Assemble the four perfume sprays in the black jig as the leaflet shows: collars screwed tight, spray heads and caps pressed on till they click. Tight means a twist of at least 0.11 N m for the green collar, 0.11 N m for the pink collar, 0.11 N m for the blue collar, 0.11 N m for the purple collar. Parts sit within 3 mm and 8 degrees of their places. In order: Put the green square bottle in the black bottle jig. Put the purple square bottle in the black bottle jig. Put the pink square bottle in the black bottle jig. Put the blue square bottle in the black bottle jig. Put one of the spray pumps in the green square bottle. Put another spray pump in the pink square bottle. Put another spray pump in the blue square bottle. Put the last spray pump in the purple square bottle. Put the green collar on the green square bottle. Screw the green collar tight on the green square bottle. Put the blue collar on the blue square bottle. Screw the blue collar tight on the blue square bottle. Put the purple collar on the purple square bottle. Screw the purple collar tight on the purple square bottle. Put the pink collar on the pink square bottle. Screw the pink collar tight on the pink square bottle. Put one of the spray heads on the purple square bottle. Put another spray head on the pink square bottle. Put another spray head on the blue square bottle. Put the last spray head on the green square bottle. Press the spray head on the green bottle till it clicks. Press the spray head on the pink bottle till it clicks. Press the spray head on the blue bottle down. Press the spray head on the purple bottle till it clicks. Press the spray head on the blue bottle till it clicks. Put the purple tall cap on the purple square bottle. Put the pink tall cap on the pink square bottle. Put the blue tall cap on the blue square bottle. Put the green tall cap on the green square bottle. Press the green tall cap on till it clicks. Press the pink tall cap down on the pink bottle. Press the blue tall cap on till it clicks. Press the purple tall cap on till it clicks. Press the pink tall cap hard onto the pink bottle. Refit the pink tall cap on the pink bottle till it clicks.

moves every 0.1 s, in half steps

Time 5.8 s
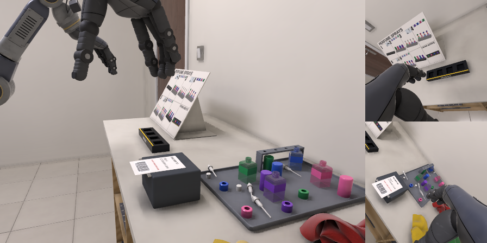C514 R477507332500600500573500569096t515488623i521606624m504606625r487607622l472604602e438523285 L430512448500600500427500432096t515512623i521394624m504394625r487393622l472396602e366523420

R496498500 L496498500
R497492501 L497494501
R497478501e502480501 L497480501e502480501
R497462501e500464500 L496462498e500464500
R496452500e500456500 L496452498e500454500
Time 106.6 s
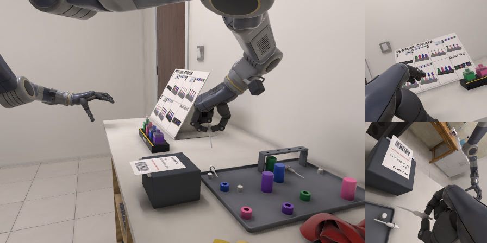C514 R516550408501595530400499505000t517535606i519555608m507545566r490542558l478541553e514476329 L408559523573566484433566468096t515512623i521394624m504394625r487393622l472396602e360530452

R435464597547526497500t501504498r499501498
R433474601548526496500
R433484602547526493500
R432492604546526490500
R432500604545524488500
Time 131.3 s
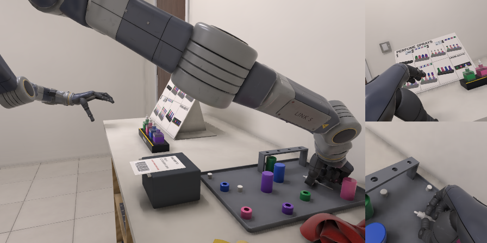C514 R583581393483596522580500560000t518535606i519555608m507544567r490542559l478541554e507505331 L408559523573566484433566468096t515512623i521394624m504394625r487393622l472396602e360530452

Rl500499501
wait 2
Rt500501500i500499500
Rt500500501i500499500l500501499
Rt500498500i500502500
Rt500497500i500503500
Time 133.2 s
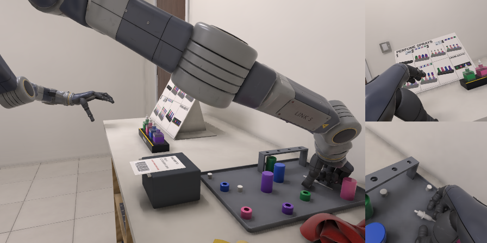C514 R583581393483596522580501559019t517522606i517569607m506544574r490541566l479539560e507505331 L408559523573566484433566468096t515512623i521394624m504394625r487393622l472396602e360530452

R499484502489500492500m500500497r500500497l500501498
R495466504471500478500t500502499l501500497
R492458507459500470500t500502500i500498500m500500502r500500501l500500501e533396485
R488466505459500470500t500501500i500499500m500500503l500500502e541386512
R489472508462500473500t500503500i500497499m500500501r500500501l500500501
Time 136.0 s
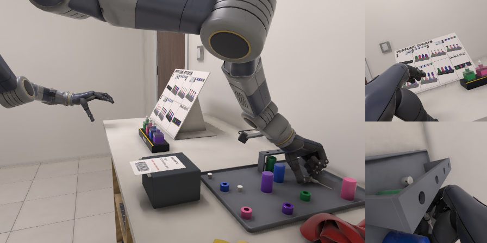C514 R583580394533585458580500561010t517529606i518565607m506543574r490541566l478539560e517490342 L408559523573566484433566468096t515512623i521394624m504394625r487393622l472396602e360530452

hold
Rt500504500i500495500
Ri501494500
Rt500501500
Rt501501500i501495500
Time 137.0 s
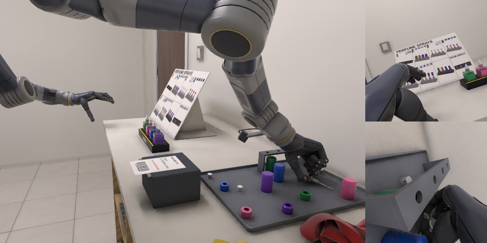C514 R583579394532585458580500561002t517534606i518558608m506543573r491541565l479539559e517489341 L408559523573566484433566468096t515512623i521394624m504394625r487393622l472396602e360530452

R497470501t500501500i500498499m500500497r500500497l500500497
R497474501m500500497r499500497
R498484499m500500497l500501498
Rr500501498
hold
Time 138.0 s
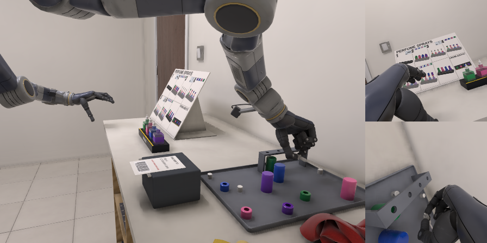C514 R574564400525590465582499557002t517534606i518558608m506543568r490541560l479540555e517481337 L408559523573566484433566468096t515512623i521394624m504394625r487393622l472396602e360530452

R411442553528514519500t500502499m500501499l500500499e496476482
R406446554532516521500t501503498i501497498m500501498r499501499l500501499e495488484
R403448555536518521500m500501498r499501498l500501498e492500477
R403450555541518521500t501504498i501496498m500500497r500501497e489514478
R400454556545520522500t500504498m500500497l500501498e486530479
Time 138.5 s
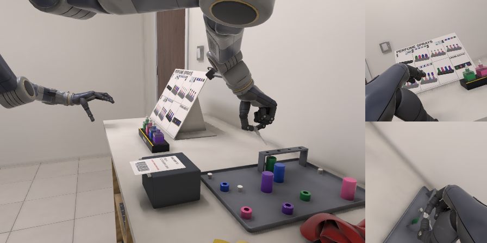C514 R547551416504600495590499543002t518534606i519558608m506544565r490542558l478541553e515479330 L408559523573566484433566468096t515512623i521394624m504394625r487393622l472396602e360530452

R399462555545520522500r500501498e485544481
R396474556546520520500e483560489
R395482558548520516500e478578495
R394490559549518514500t500503499e471594503
R394496559547518514500t500502499i500497498e463608514
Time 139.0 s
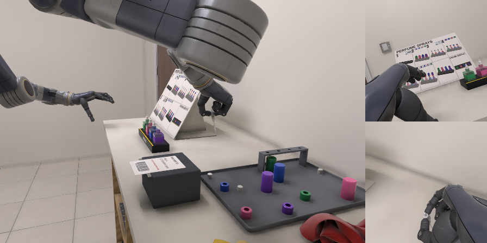C514 R521546432491593535596499527002t518534606i519558608m506544564r490543557l478542552e509497327 L408559523573566484433566468096t515512623i521394624m504394625r487393622l472396602e360530452

R392500559546518511500m500500501r500500501e454614528
R392502559543518509500t500501499i500498499m500500502r500499502l501499501e444614538
R391502560539516507500m500500503l501499502e437608551
R394502559537514503500r500499502l501499502e435596559
R404502553530512502500m500500502e440578559
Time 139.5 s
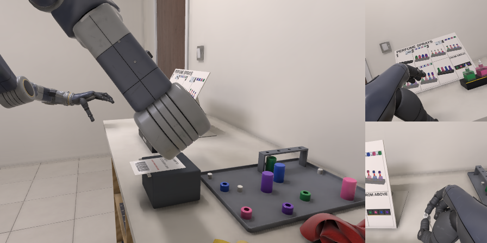C514 R493545449493572569599499511002t518534606i518558608m506544566r490542559l479541553e494526338 L408559523573566484433566468096t515512623i521394624m504394625r487393622l472396602e360530452

R419504546524510501500e447560553
R438512535515506501500
R456516524509502500500
R478510511506500501500
hold
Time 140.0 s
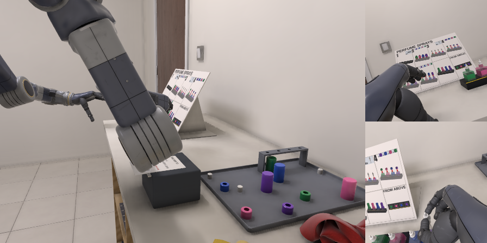C514 R478548459496562579600499506002t518534606i518558608m506544567r490542559l479541554e484537348 L408559523573566484433566468096t515512623i521394624m504394625r487393622l472396602e360530452

hold
R499500497
hold
R499498497498500499500
R500498496493500501500
R500502496492500503500
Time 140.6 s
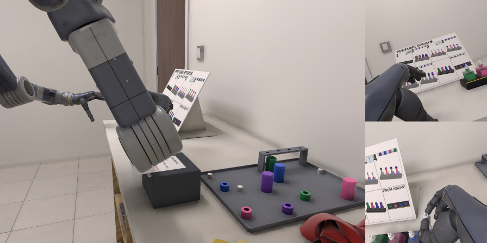C514 R478548459496563578600499506002t518534606i518558608m506544567r490542559l479541554e483537348 L408559523573566484433566467096t515512623i521394624m504394625r487393622l472396602e360530452

R499506497
R499512497
R499514497
R499516497
R499520497
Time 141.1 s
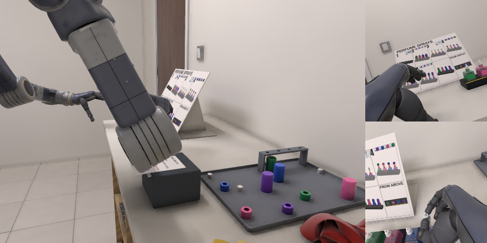C514 R478551458495565576600500506002t518534606i518558608m506544567r490542559l479541554e483537348 L408559523573566484433566468096t515512623i521394624m504394625r487393622l472396602e360530452

R499524497
R501526498
R501526498
R499524497
R499524497
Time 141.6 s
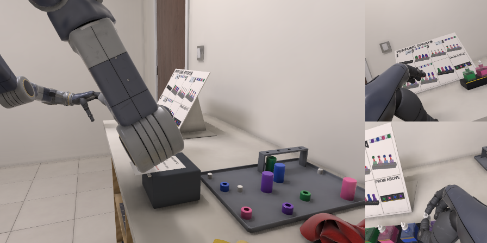C514 R478558458495565576600500506002t518534606i518558608m506544567r490542559l479541554e484536347 L408559523573566484433566468096t515512623i521394624m504394625r487393622l472396602e360530452

R498520499
R501516498
R499514497
R499512497
R499508497
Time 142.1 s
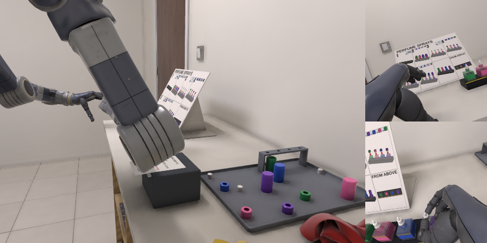C514 R478563458495565576600500506002t518534606i518558608m506544567r490542559l479541554e484536347 L408559523573566484433566468096t515512623i521394624m504394625r487393622l472396602e360530452

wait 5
R499500497
hold
R501500498
hold
R499500497
Rm500500501r500500501l500500501
R499498497t499500500i500499500m500500501r500500501l500500501
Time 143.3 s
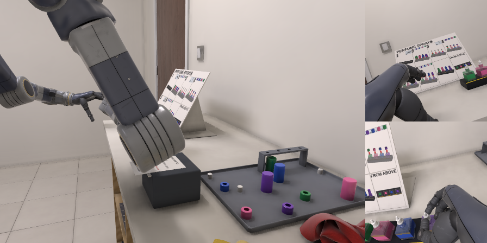C514 R478564458495565576600500506002t518534606i518558608m506544567r490542560l479541554e484536346 L408559523573566484433566468096t515512623i521394624m504394625r487393622l472396602e360530452

Rt500499500i500501500m500500499r500500499l500500499
Rt500497500i500502500m500500499r500500499l500500499
Rt500496500i499504500
Rt500496500i499506500m500500502r500500502l500500502
Rm500500505r500499505
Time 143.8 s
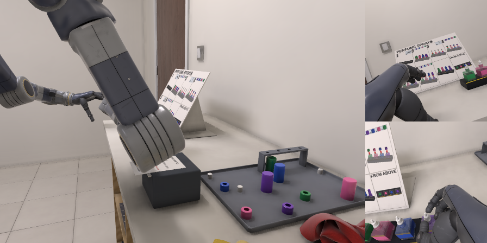C514 R478564458495565576600500506009t517529606i518564608m506544568r490542560l478540555e484536346 L408559523573566484433566468096t515512623i521394624m504394625r487393622l472396602e360530452

Rm500500506
Rr500499503l500500502
Rr500500502
R500492496500502500500t500498500i500501499m500500502r500500502l500500502
R503470486497504501500
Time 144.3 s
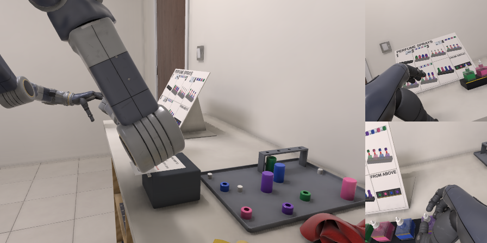C514 R478563457496565576600500505012t518528606i517566608m506544574r490540566l478540558e484536346 L408559523573566484433566468096t515512623i521394624m504394625r487393622l472396602e360530452

R511450470494508499500t499496501i499504500
R541460447489514499500t499495500i499505500
R570480428484520501500t499496500l501499502
R587490417481526501500t498492501i499509500
R590492414478530502500t500496500i500504500l500499501e533462463
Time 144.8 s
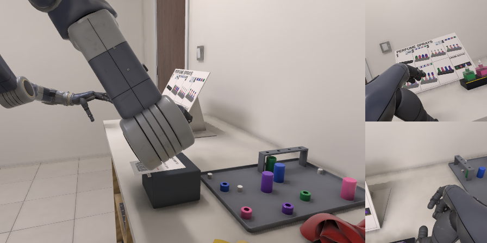C514 R494555440508575566599500487025t516519607i516575608m506544574r490540566l479539560e488531338 L408559523573566484433566468096t515512623i521394624m504394625r487393622l472396602e360530452

R591492417475532505500t499491505i499510506l500499500e534464475
R591492417472534506500t500495505i499504503e515478481
R591494417471536507500t499492508i499510511e501492485
R592496415472538510500i499506509e501496494
R594496416473540513500t500492510i500508511e506494501
